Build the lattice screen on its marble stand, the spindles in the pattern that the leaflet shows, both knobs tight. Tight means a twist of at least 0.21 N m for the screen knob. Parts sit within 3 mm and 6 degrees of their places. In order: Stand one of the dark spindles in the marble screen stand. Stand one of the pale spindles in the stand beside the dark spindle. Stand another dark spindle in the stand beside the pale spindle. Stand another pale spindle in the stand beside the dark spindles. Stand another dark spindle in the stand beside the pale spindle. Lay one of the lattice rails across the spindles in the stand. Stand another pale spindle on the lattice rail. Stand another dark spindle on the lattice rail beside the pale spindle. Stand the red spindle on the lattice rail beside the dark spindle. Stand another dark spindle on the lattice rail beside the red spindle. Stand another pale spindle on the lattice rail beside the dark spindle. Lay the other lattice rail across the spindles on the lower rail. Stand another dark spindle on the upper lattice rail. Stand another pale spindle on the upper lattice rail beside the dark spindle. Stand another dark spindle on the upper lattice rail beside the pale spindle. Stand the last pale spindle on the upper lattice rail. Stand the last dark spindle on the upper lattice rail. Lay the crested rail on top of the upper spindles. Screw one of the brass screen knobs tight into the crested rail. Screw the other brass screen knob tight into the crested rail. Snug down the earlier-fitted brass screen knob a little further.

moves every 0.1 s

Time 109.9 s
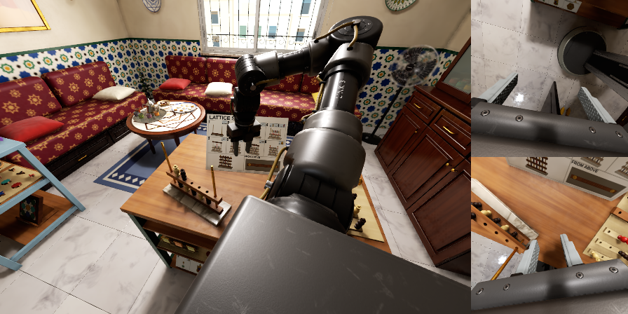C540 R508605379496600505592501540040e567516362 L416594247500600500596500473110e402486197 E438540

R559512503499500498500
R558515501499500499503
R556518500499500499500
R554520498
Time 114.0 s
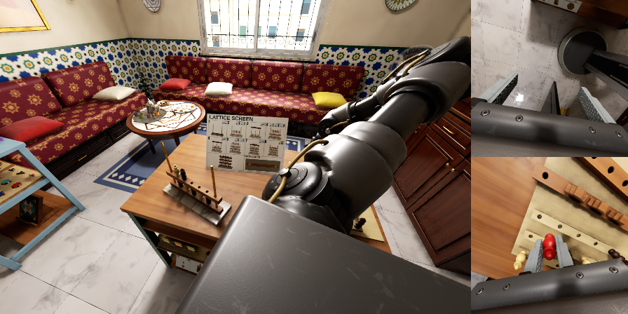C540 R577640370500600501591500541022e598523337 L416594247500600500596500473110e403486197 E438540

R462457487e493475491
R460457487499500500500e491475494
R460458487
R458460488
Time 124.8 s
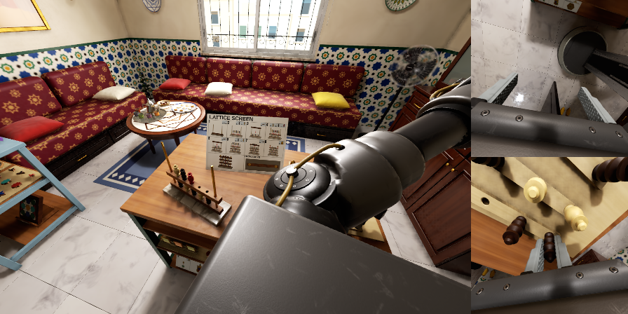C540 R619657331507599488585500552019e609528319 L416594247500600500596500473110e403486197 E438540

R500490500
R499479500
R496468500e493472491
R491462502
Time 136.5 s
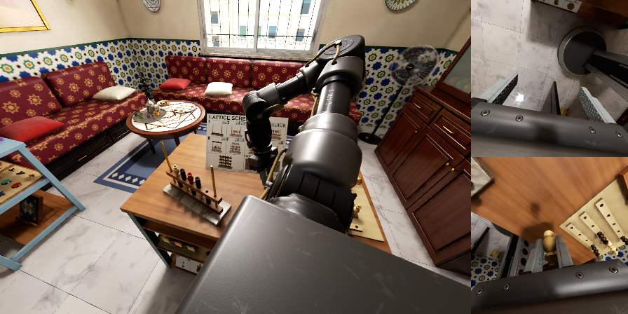C540 R528623357522594474576500565022e565524367 L416594247500600500596500473110e402486197 E438540

R447481516e451482513
R446485516e449485511
R445490517e447486508
R445494518
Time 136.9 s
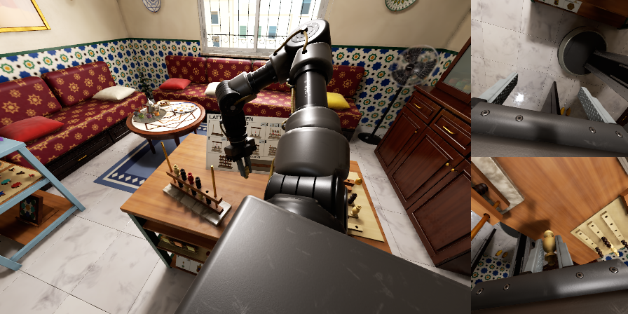C540 R507618364523594474576500565022e544517371 L416594247500600500596500473110e403486197 E438540

R444497516
R444499512
R443501504e447498500
R446503494e452503499
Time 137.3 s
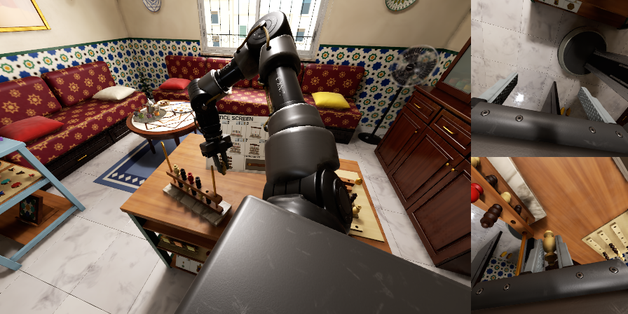C540 R485618368523594474576500565022e521514372 L416594247500600500596500473110e403486197 E438540

R455507481e461506499
R466510472500500501500
R477511473
R486511480
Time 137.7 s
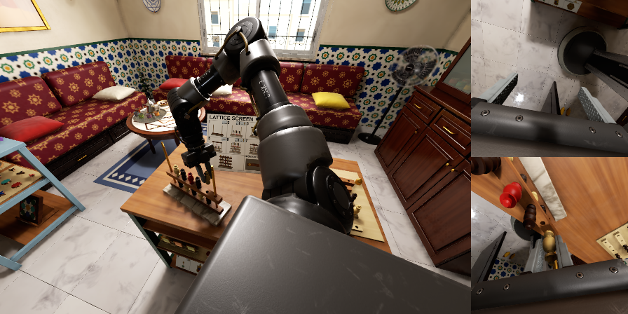C540 R472622358522594474576500565022e507517371 L416594247500600500596500473110e403486197 E438540

R494508490
hold
R500500500
hold
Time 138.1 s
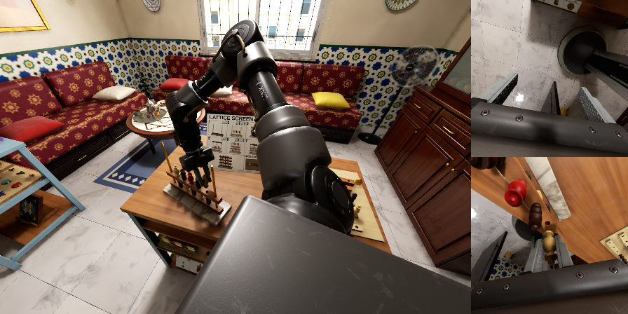C540 R471624356522594474576500565022e505518371 L416594247500600500596500473110e403486197 E438540

hold
hold
R500507500
R500515501
R500518501
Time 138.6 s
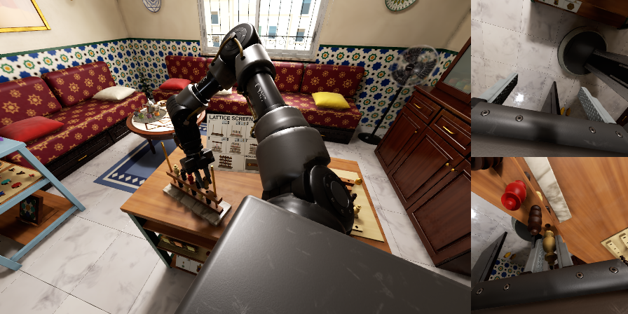C540 R471627357522594474576500565022e504520372 L416594247500600500596500473110e403486197 E438540

R499515500
R500512500
R500510499
hold
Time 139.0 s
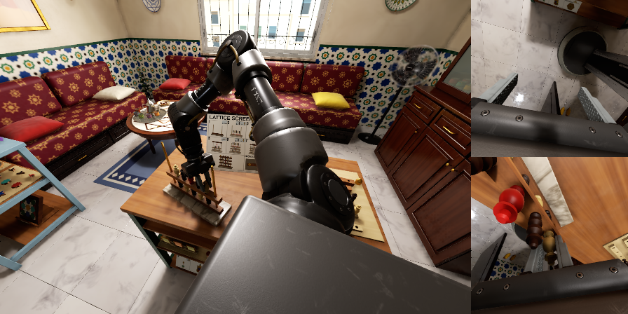C540 R471632356522594474576500565022e502523373 L416594247500600500596500473110e403486197 E438540

R500502500
hold
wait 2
R500500499500500500514
hold
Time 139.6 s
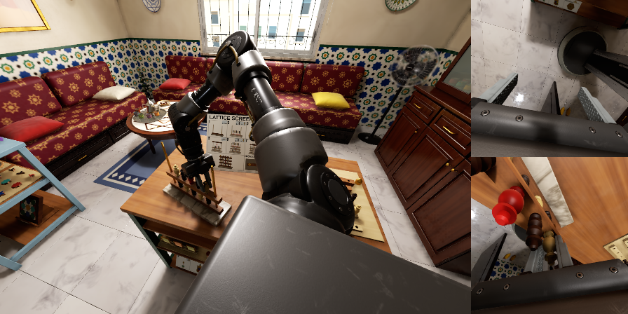C540 R471632357522594474576500565026e502523373 L416594247500600500596500473110e403486197 E438540

hold
hold
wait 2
R500489500
R500476501500499500500
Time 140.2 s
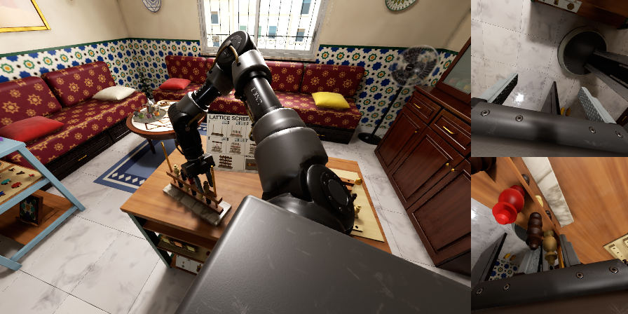C540 R471631356522594474576500565036e503522373 L416594247500600500596500473110e403486197 E438540

R501463506502497501500
R505457512503494502500
R517463521504493504500
R531476527504492504500e542487500
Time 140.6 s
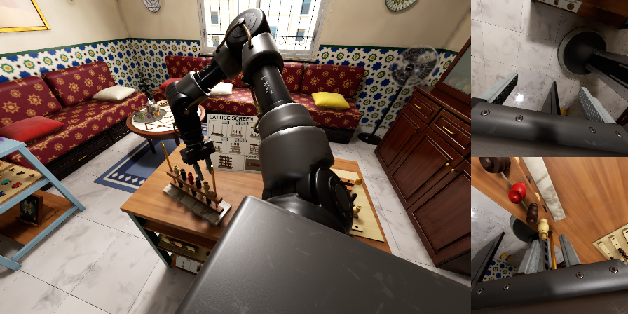C540 R473616361520595478572500569036e511512370 L416594247500600500596500473110e403486197 E438540

R544491530503493503500e548499504
R550500529502496501503e549506505
R553506526501498500500
R554507524501499500500
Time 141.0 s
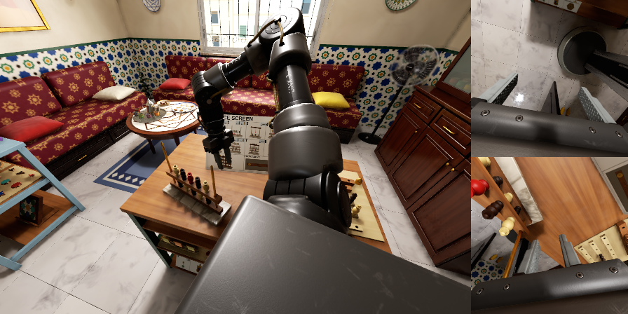C540 R489614371519597482567501574036e530513371 L416594247500600500596500473110e402486197 E438540

R553508523501499500500
R554509523e544512498
R554510523e537508495
R554510522e529498491
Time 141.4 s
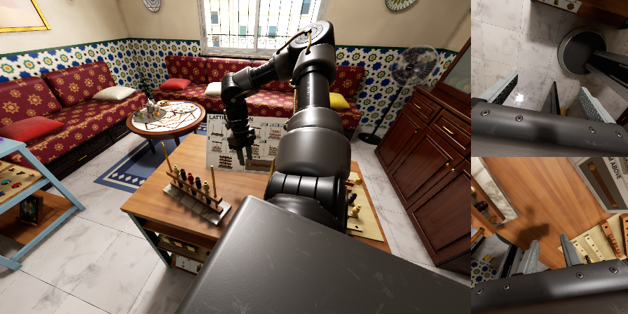C540 R513618381518597483567501575039e548519371 L416594247500600500596500473110e402486197 E438540

R554510522e526496490
R555509522501499500503e524497490
R555510521
R555511520501499500500
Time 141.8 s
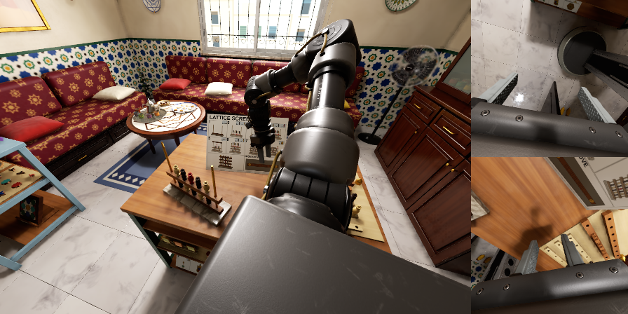C540 R535622390518597483566501575042e559518367 L416594247500600500596500473110e403486197 E438540

R555512520501498500500
R555512519502498501500
R554512517502497501500
R555512515502496502500
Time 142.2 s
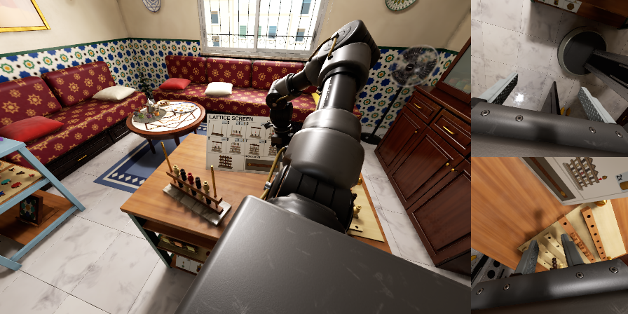C540 R556627397517597485564501577042e566518363 L416594247500600500596500473110e403486197 E438540

R555513513503495502500
R555514512503494503500
R555515509504493504500
R556516506504491505500
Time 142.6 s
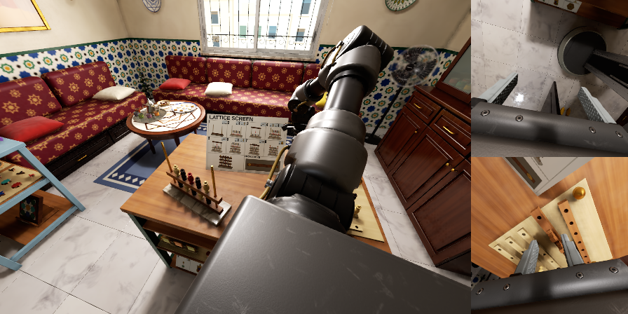C540 R578633401513599490557501582042e571520361 L416594247500600500596500473110e403486197 E438540

R555517502504489506500
R554518499504488507500
R551518498505489507500
R546518498504490506500
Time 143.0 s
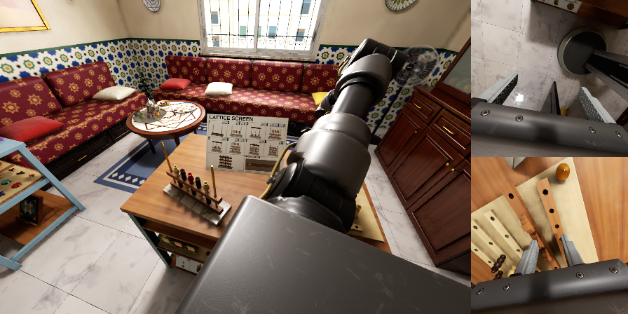C540 R600640402505600497544501590042e579526358 L416594247500600500596500473110e403486197 E438540

R535516498503492505500
R525514499502494503500
R513509499
R505503499500499500500
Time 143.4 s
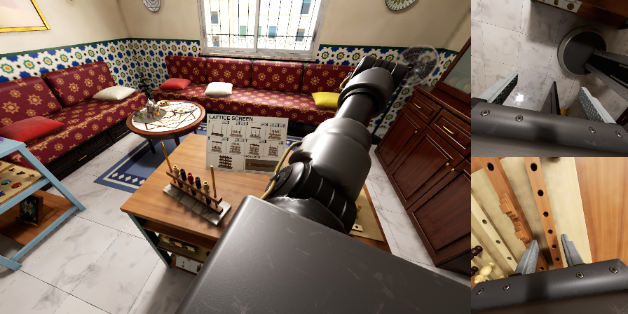C540 R610646401500600500536500593042e583533357 L416594247500600500596500473110e402486197 E438540

hold
hold
hold
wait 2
R501500499
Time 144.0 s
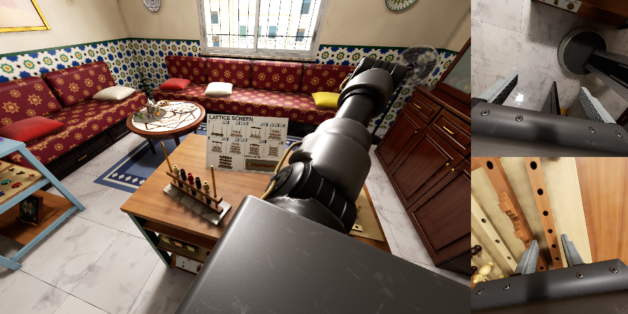C540 R611646401500600500536500593042e583533358 L416594247500600500596500473110e403486197 E438540

hold
hold
R500500500
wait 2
R500510500
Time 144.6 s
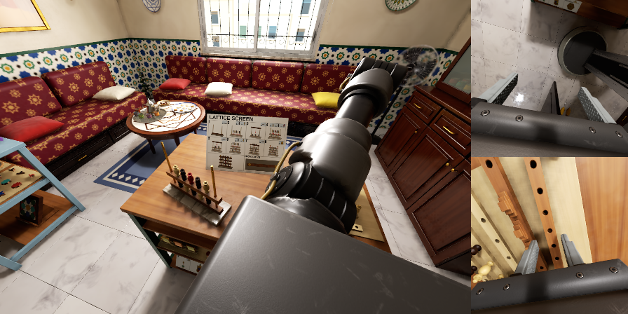C540 R611646401500600500536500593042e583533357 L416594247500600500596500473110e403486197 E438540

R500521500
R499533500
R500536501
R500533501
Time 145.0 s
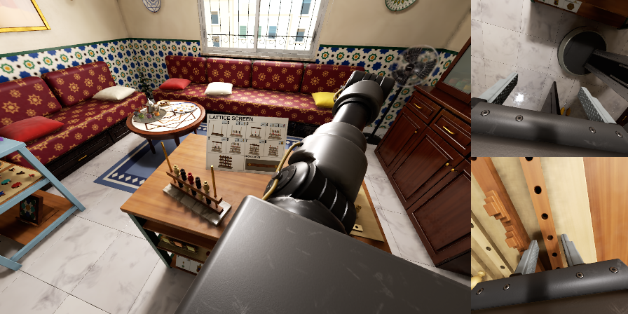C540 R611657401500600499536501593042e583542360 L416594247500600500596500473110e403486197 E438540

R500524500
R500512499501500500500
hold
hold
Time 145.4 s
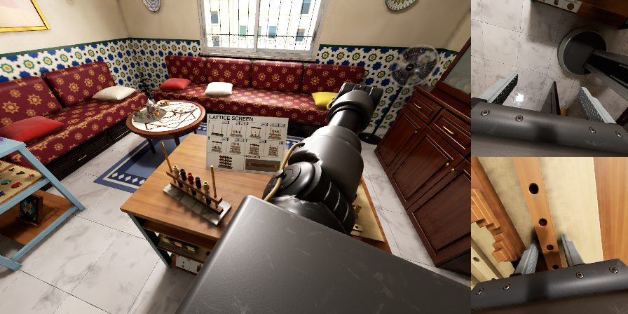C540 R611663401500600500536500593042e582548362 L416594247500600500596500473110e403486197 E438540

R500500500500500500460
R500500500500500500460
R500500500500500500460
R500499500500500500461
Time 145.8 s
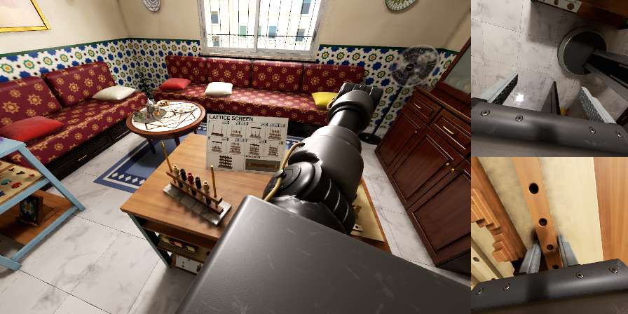C540 R611663401500600500536500593026e582548362 L416594247500600500596500473110e403486197 E438540

hold
hold
hold
hold
R500489500
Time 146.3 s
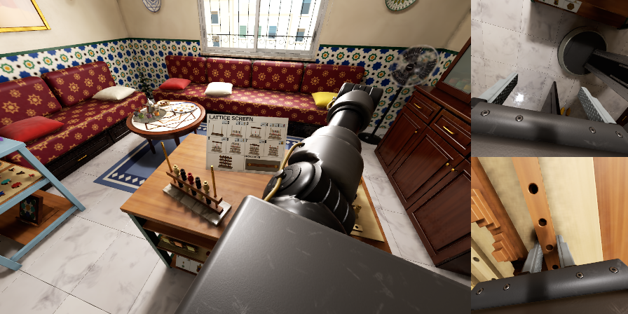C540 R611663401500600500536500593025e582548362 L416594247500600500596500473110e403486197 E438540

R500477499
R498464498e507468489
R492456496
R482452493
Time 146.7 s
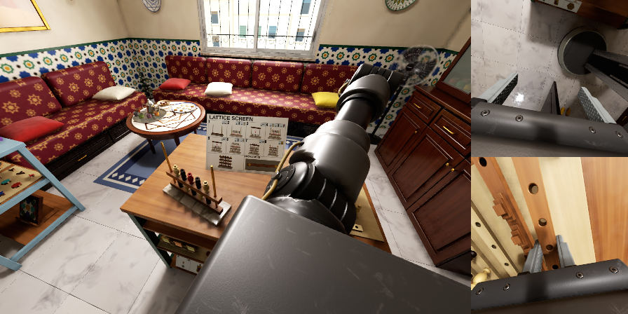C540 R609649400500600500536500593025e584536358 L416594247500600500596500473110e402486197 E438540

R471452489
R461457486500501500500
R454463483
R450471481499502501500
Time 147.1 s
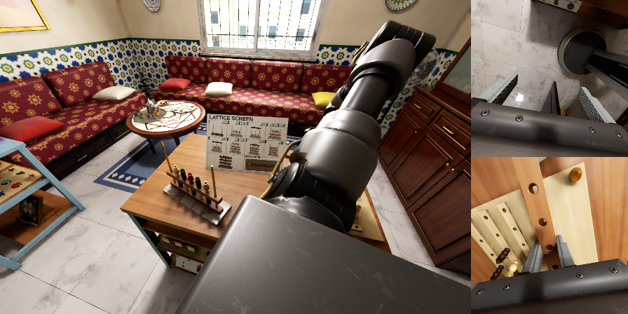C540 R594633395501600501537499593025e581517352 L416594247500600500596500473110e403486197 E438540

R447476479499502501500
R446480480e493475488
R445481480500501500500
R445481481500502500500
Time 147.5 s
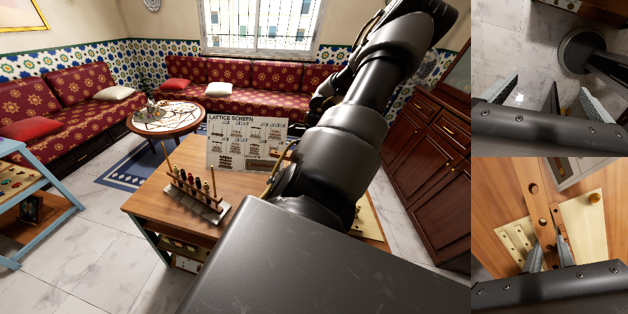C540 R572624387501600500539499592025e577506347 L416594247500600500596500473110e403486197 E438540

R444481481
R444481483
R445481485500501501500
R444481486
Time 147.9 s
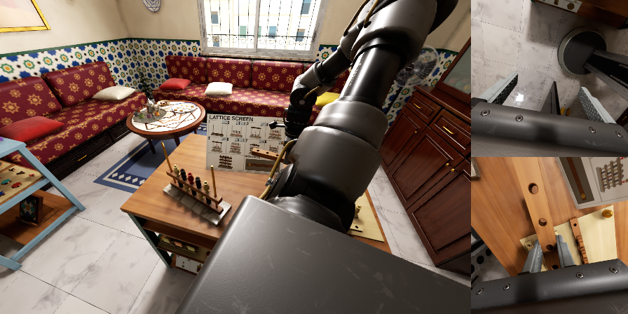C540 R550617381500600500540499591025e572499346 L416594247500600500596500473110e403486197 E438540

R444480487
R444479488499501500500
R443479488
R443479490
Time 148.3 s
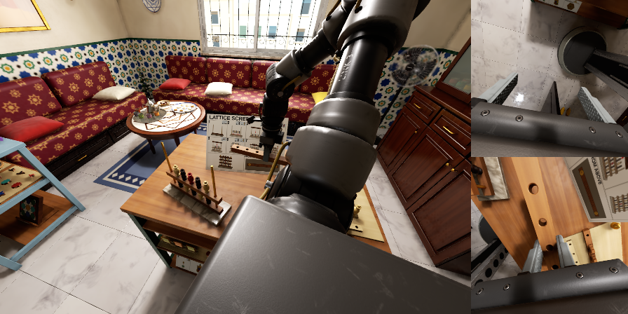C540 R527609376501600500542500591025e562494348 L416594247500600500596500473110e403486197 E438540

R443480490500501501500e478497509
R443480491e476498510
R442481491500502501500e474501512
R442481493500502500500e468500512
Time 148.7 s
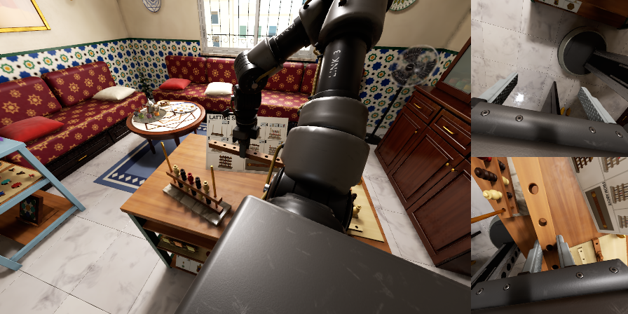C540 R504601373501600500544500590025e552492352 L416594247500600500596500473110e402486197 E438540

R441482493500503501500e466502513
R441483494500503501500e463502512
R441485494500504501500e461504512
R441487494500504501500e457506511
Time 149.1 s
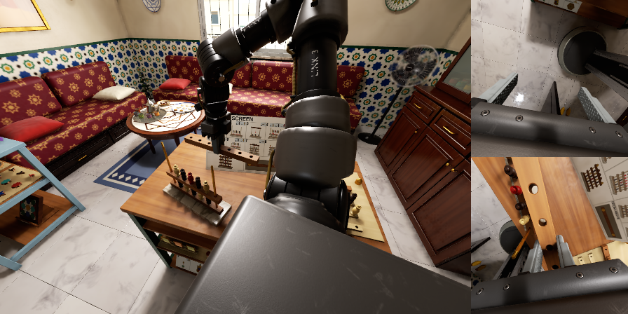C540 R481595371500600500548500588025e537493357 L416594247500600500596500473110e403486197 E438540

R441488494500504501500e457509511
R442490494500505501500e455510509
R446492495500505500500e458512508
R456495496500504500500e465512507
